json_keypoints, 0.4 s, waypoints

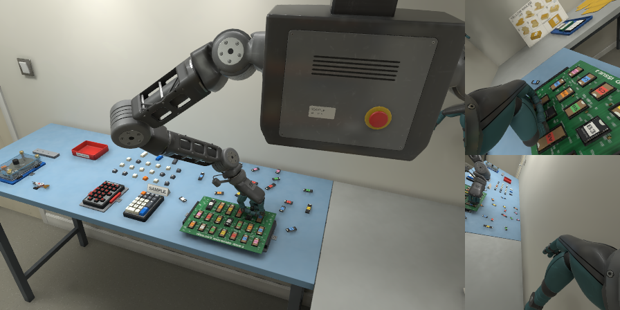R 353 -382 307, 1 -1 -100, 64 77 0, 96, tips 15 -12 123, 21 106 124, 4 106 125, -13 107 122. L 161 208 20, 0 0 -100, 13 99 0, 0, tips 18 -40 102, 21 -52 103, 7 -43 70, -10 -41 62. Base. Camera -721 81 803, 83 19 -52, 23 -97 1
{"right": {"points": [351.6, -381.0, 427.2, 315.5, -426.0, 307.1, 390.1, -337.2, 307.4], "thumb": [14.9, -12.0, 123.1], "index": [21.1, 105.6, 124.2], "middle": [4.0, 106.3, 125.3], "ring": [-12.5, 106.7, 121.6]}, "left": {"points": [161.1, 208.6, 139.7, 162.3, 218.1, 19.7, 159.8, 198.2, 19.7], "thumb": [18.3, -39.8, 101.7], "index": [20.6, -51.6, 102.9], "middle": [6.7, -43.3, 70.0], "ring": [-9.8, -40.5, 62.1]}, "base": [0.0, 0.0, 0.000]}

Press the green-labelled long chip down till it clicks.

{"right": {"points": [351.3, -381.0, 427.6, 315.2, -426.0, 307.5, 389.8, -337.2, 307.8]}, "left": {"points": [163.5, 216.5, 155.9, 165.0, 228.3, 35.9, 162.0, 205.1, 35.9], "thumb": [17.9, -31.0, 106.6], "index": [17.7, -62.4, 107.2], "middle": [6.6, -43.3, 72.2], "ring": [-9.9, -40.5, 64.6]}, "base": [0.0, 0.1, 0.000]}
